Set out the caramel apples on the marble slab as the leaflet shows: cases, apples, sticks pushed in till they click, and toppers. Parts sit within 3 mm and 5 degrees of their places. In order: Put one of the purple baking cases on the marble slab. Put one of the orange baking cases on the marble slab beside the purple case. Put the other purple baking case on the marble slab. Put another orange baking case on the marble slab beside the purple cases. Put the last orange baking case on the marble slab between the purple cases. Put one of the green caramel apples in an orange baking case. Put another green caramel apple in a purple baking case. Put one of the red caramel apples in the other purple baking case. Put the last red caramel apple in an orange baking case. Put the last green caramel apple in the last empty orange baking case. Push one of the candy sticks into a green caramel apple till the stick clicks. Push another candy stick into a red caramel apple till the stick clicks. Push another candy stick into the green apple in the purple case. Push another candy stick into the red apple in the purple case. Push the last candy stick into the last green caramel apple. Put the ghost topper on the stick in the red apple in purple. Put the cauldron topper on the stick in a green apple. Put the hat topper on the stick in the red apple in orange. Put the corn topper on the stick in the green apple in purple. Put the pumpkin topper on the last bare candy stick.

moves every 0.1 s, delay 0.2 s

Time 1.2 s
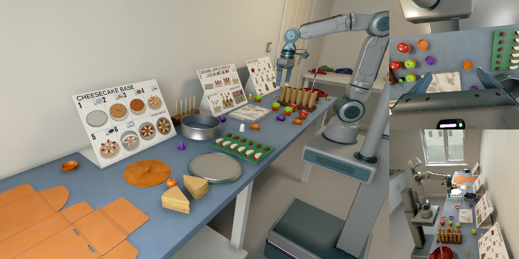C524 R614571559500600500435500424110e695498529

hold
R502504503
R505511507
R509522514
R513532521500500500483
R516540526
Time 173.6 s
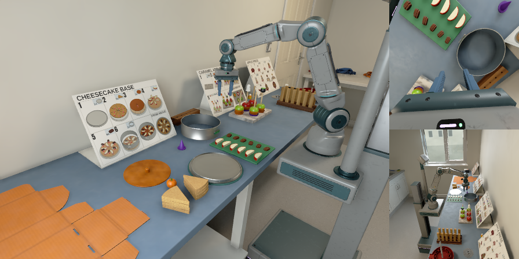C524 R534585541500600500401500489045e609508500

R459501459499495501500e474515485
R459501459499495501500e473517485
R459500459500495500500
R459500459500495500500
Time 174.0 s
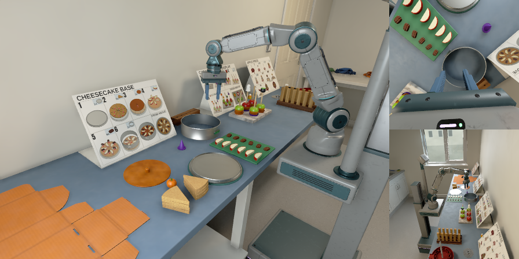C524 R517586524500600500402500482042e598514495

R458501460500495500500
R458501459500495501500
R459502459500495501500
R463511463500495501500
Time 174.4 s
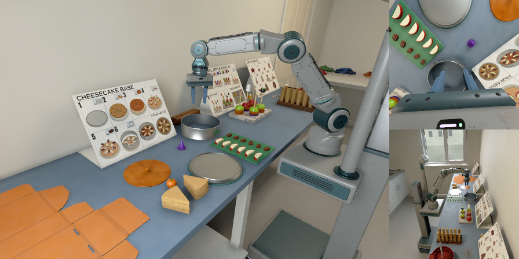C524 R501586507501600500403501475042e586524490

R469523469500495500500
R479539480500495500500
R489550489500495500500
R497554496499495501500
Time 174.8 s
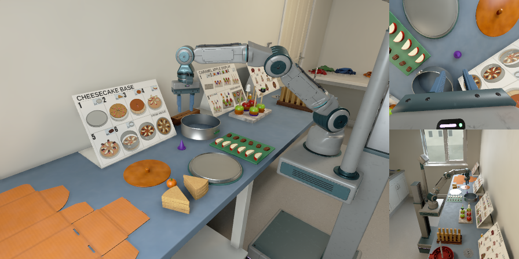C524 R488594494501600501405501469042e575537487

R499551498499495501500
R499540500500496501500
R500529500
R500517500500499500500
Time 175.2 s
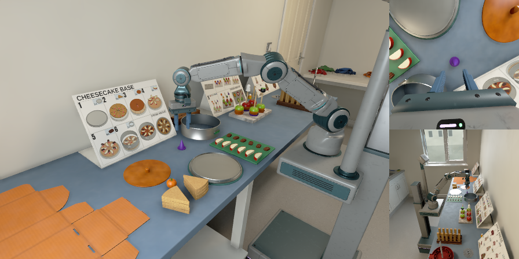C524 R487614493500600500407500462042e573541486

R500509500
R500503501
hold
hold
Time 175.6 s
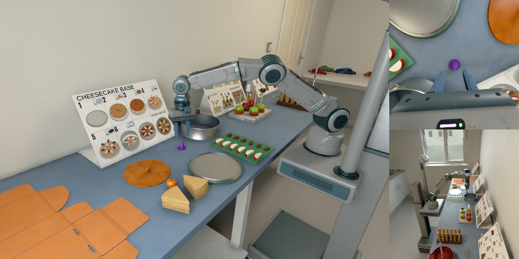C524 R487619493500600500408500462042e572542485

hold
R500507500
R500515500
R500524500
R500527501
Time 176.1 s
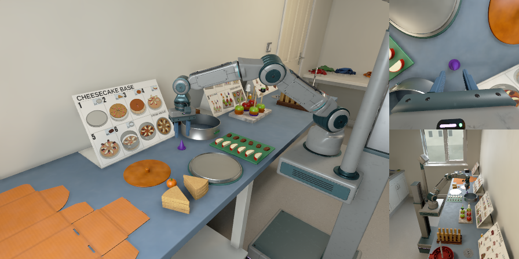C524 R487621493500600500408500462042e572543485

R500525501e495510495
R501518500
R501511499
R500506500500500500460
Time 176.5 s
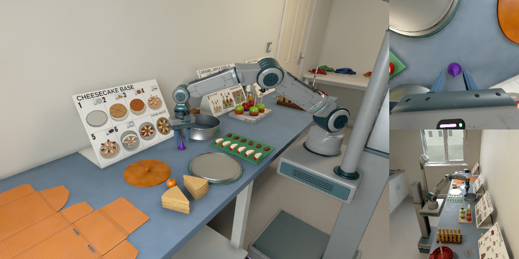C524 R487631493500600500408500462042e570546484

R500503500500500500460
R500501500500500500476
R500501500
hold
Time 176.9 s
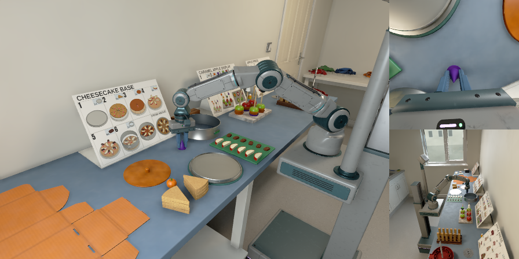C524 R487633493500600500408500462022e569547484

hold
R500492500
R502482502
R508471510
R516466520
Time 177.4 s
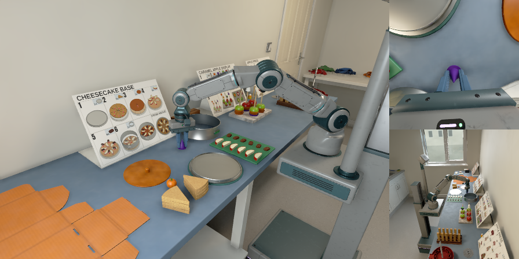C524 R487630493500600500408500462022e570545484

R524466531
R529469538
R532473542
R533476543
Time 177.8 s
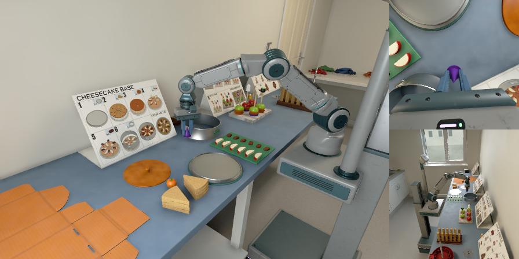C524 R495617504500600500408500462022e578533488

R534479543
R535481544
R535482544
R535483544
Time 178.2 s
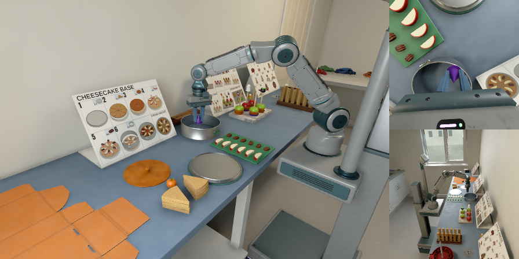C524 R509608522500600500408500461022e587522496

R535484544
R535484545
R535485545e518488513
R535486545
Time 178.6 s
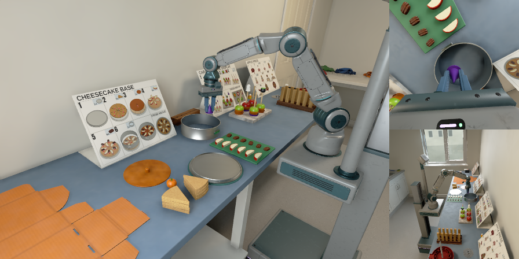C524 R522602540500600500408500461022e596515503

R535487544
R536486545
R536486545
R535488545
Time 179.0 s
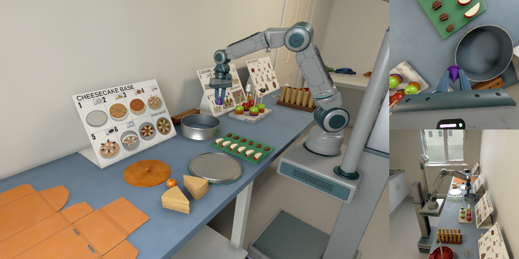C524 R536596558500600500408500461022e603511508

R535488545
R535488545
R536487545
R535488545
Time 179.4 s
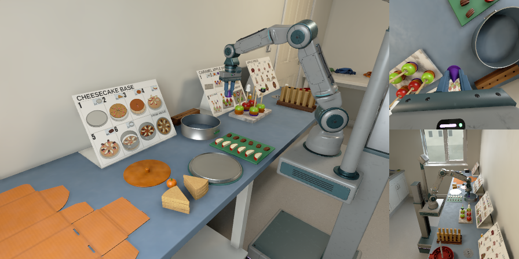C524 R550591576500600500408500461022e608509515

R535487545
R535488545e502505519
R535488545e501506520
R535488545e501507523
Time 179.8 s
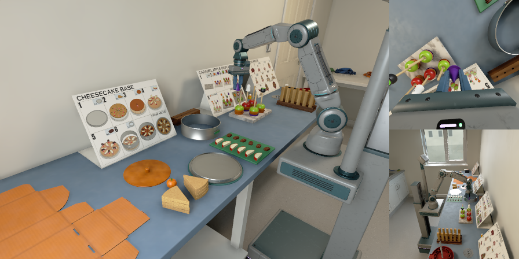C524 R564586594500600500408500461022e611510523

R536488545e502507526
R536488545
R535488545500500500500
R534488545
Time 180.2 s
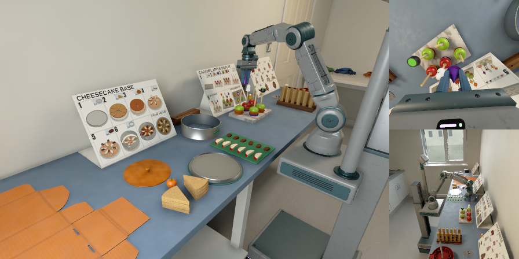C524 R578581613500600500408500461022e611513532

R534491543
R531493539
R524498531
R517502522
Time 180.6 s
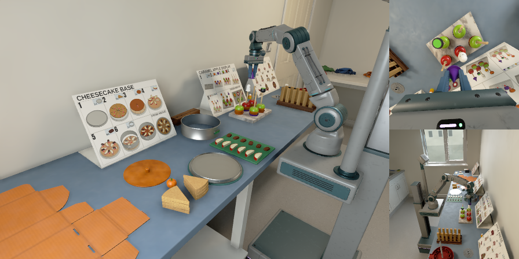C524 R591577630500600500408500461022e614519546

R509505511
R503504504
R500503501
hold
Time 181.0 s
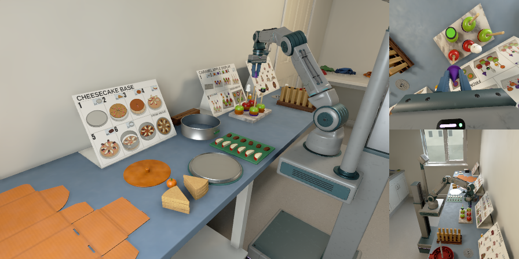C524 R596579636500600500408500462022e615522551

hold
hold
R501506498
R502514497
R503523496
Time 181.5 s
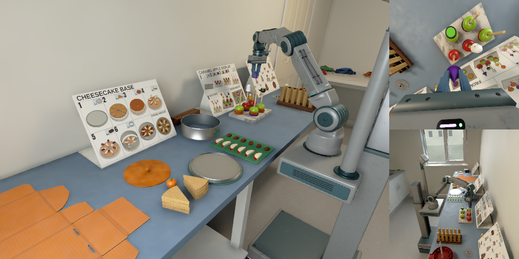C524 R596580636500600500408500461022e615522551

R503527496
R502525497
R500519499
R499513500
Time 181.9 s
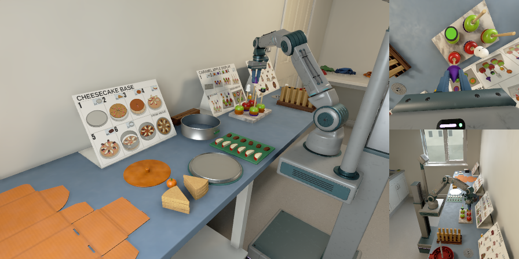C524 R597590635500600500408500461022e614521549

R500511500
R500509500
R500508499
R500507500
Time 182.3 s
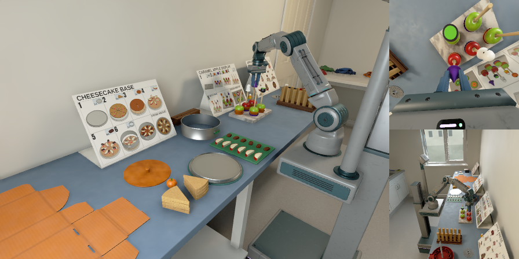C524 R597594635500600500408500461022e613522550

R500505500500500500520
R500503500
hold
hold
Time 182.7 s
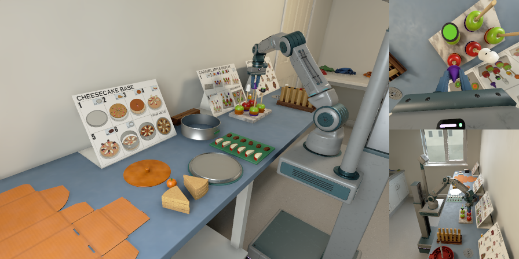C524 R597597635500600500408500461042e613522550

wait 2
R500492500e498500498
R500483501
R501472505502500501500
R503467513504500502500
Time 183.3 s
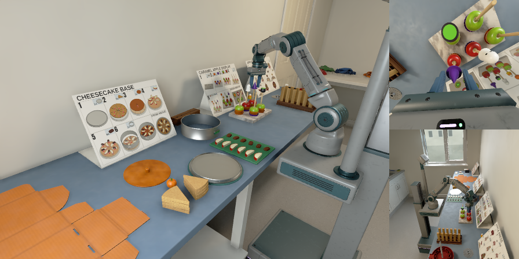C524 R597595635500600500408500462042e613522550

R506470530506500503500
R508479545508500503500
R510490556509500503500
R511495558509500504500
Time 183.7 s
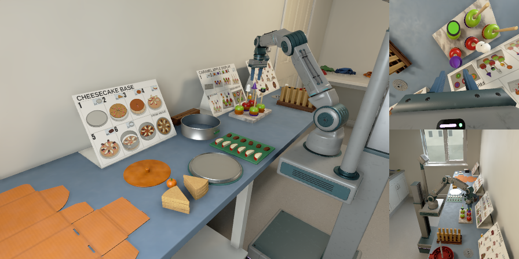C524 R598583642497600506408500461042e616524555

R512499558510500504500
R514502558511500504500
R516511554512500505500
R517521550513500505500
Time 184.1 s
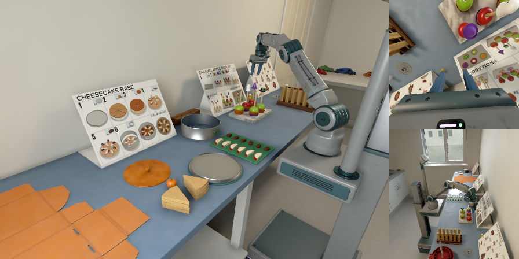C524 R602581665492598519408500462042e621538571

R513532544512500505500
R506540539511500504500
R501546535510500504500
R499549531509500504500
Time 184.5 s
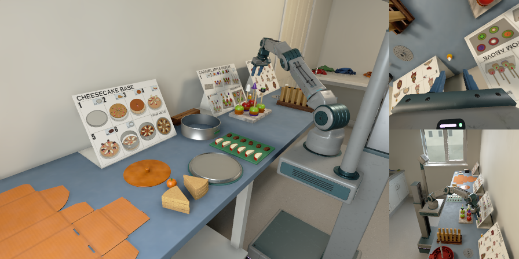C524 R608589684486593534408500461042e626547579

R499548525508500504500
R499546519508500503500
R499537511507500502500e493507501
R499527505505500501500e493503499
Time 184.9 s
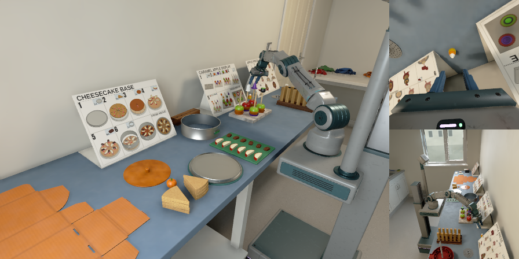C524 R607608696481588544408499461042e627555583

R499516502
R500509501
R500505500
hold
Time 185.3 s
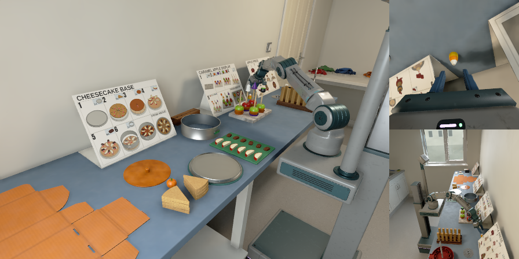C524 R607618698480585549408500461042e625557583

hold
hold
R498505504
R496512507
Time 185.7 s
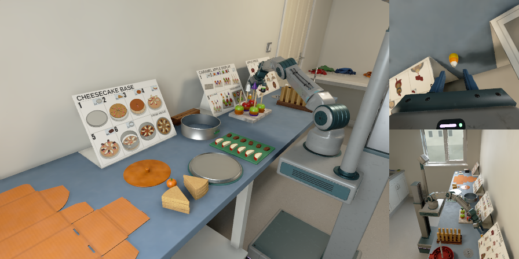C524 R607619698480585549408500461042e625557583

R497523506
R499528503
R500526500501501501500
R500520500
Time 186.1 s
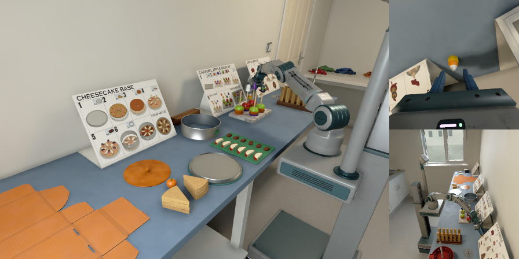C524 R606626700480585548408500461042e625563586

R500511500
R500506500500500500460
R500503500500500500460
R500502500500500500460
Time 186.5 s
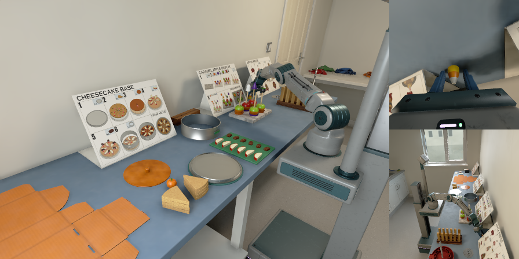C524 R606632701480585549407500462040e625565586

hold
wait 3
R500492500
R500481500
R500464498
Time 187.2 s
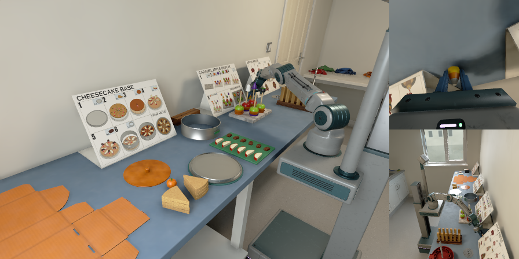C524 R605632700479585549407500462025e625564586

R499454495
R498447491
R497445486
R497445478
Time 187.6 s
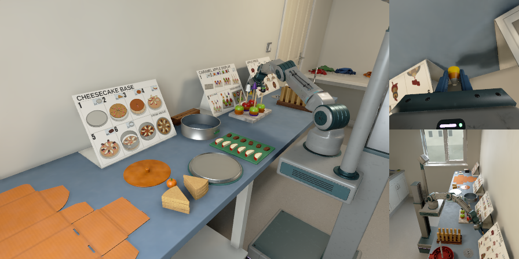C524 R606618699480584549407500462025e625556583

R496449470
R495455463e490452464
R494460458
R493467452
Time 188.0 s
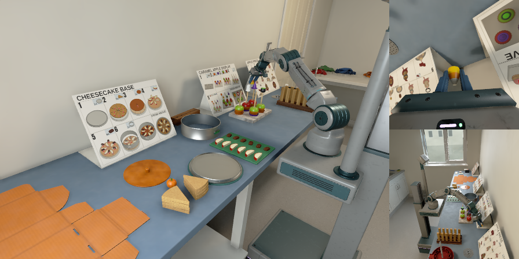C524 R604597690479584550408500462025e623538571

R493473448
R492480445
R492485443
R491490442
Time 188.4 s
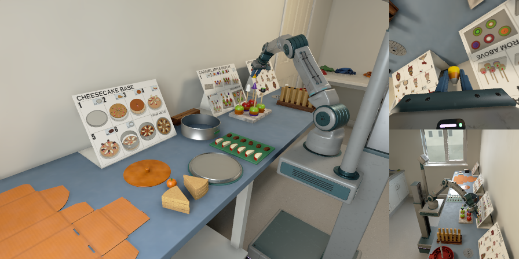C524 R602584670479584550408500462025e622520552

R492493442
R491496442
R491497441
R491497441
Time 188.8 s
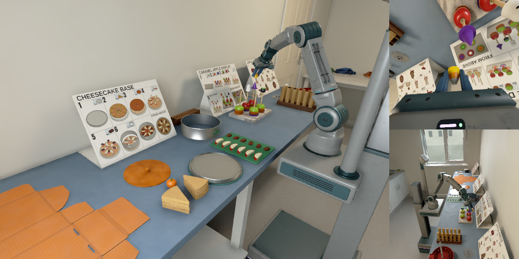C524 R599581647479584550408500462025e626507532

R491496441
R491497442
R491497442
R491499444
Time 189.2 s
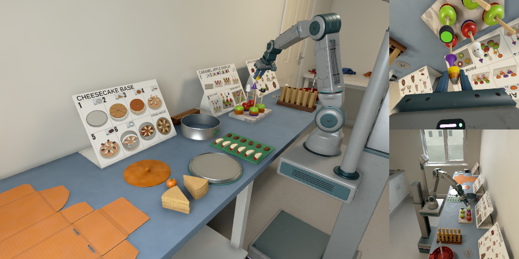C524 R596579623479584550408500462025e636500514

R492500449
R494504461
R496507473
R497508486
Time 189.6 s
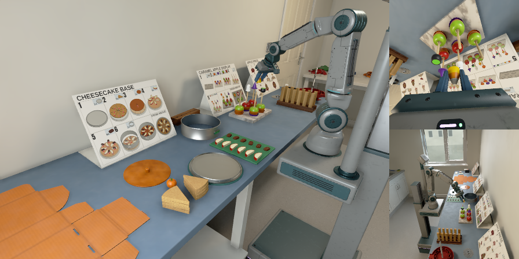C524 R593579602480584550407500462025e652498505

R498505494
R500503499
R500501500
hold
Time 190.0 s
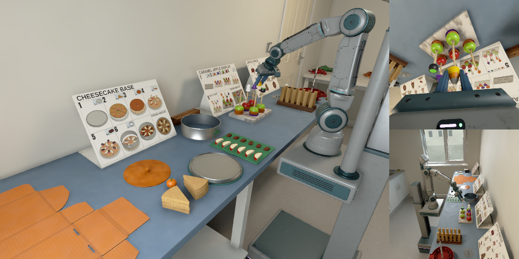C524 R592582596480585549407500462025e654498504

hold
R499507503
R498515506
R497522507
R498523506
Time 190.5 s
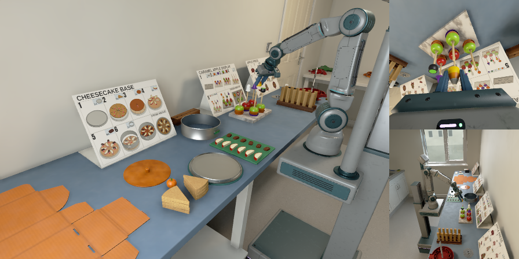C524 R592584597480585549407500462025e651498505

R500520503
R500514501
R500510500
R500509500
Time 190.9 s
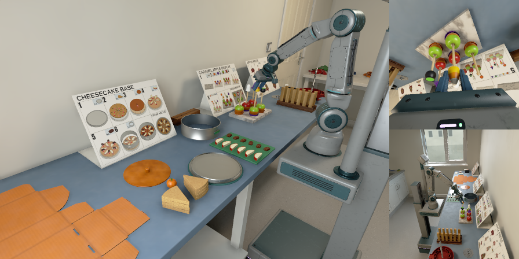C524 R591592599480585549407500462025e645498508

R500508500
R500507500500500500518
hold
hold
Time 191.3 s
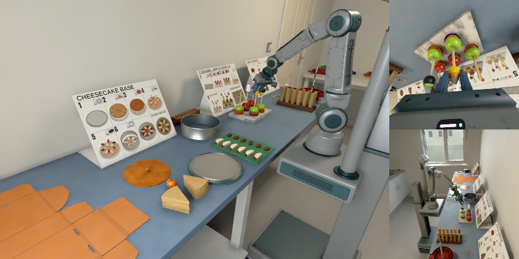C524 R591596599480585549407500462025e642499508

hold
hold
hold
R500491500
R500482498
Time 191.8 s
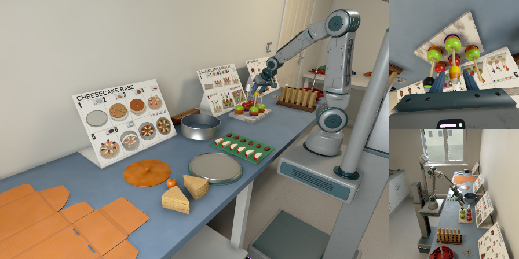C524 R591596599480585549407500462043e642499508

R502473491499500500500
R503471480497500499500
R501479464495499498500
R495491452494499498500
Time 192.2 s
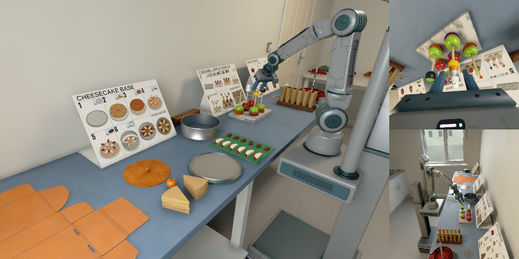C524 R592587595480586548407500462043e651498505

R480499451494499497500
R464501457494500497500
R452502465494499497500
R448502469494499498503
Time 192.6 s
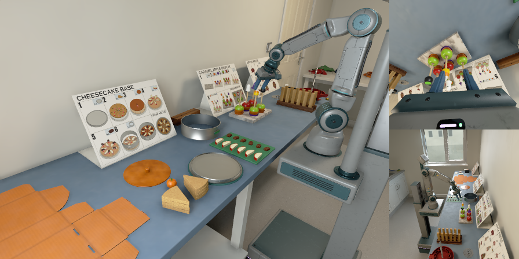C524 R585585577483590541408500461043e657498502

R447501472494499498500
R446501473494499498500
R445501475494499498500
R446501476494499498500
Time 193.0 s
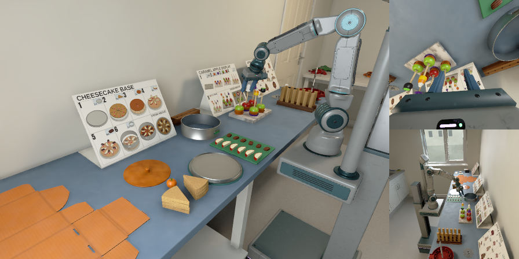C524 R564585565486593534408500460046e643498504

R446501476494499498500
R445501477494499498503
R445501477494499498500e453514499
R445501476495499498500e453517499
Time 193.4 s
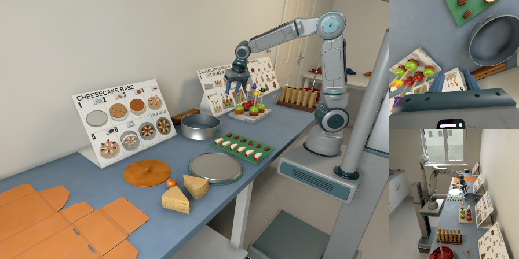C524 R543585555489596526409500459049e625502506

R446501476495499498500e454520500
R446501477494499498500
R446501477494499498500
R445501476494499498500
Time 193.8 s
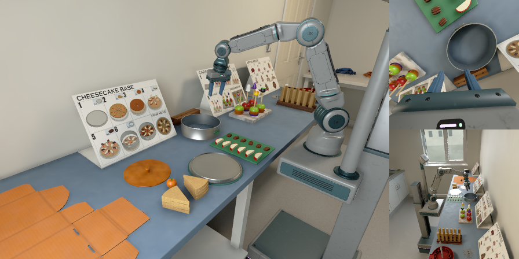C524 R521585545492598518409500458049e606510506

R445501476495499498500
R446503477495499498500
R450513478495499498500
R457525480494500498500
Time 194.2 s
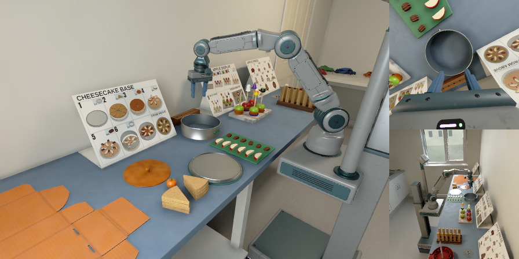C524 R499586535496599510410501457049e586524507

R470539486494500498500
R482545492495499498500
R493540496496499499500
R497529499497500500500
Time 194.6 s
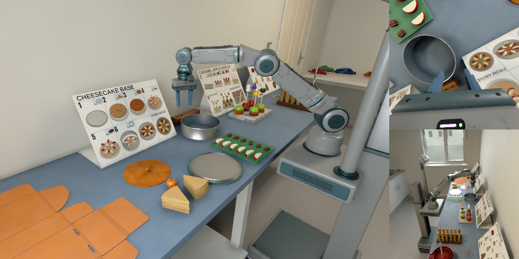C524 R486599529500600503410501456049e572541509

R500517500
R500510500
hold
R500501500
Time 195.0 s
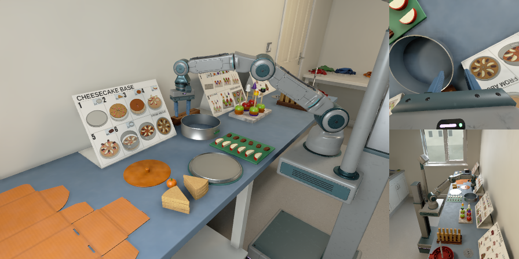C524 R485608528500600500410500456049e571544510

hold
hold
B497500500
B488500500
B475500500
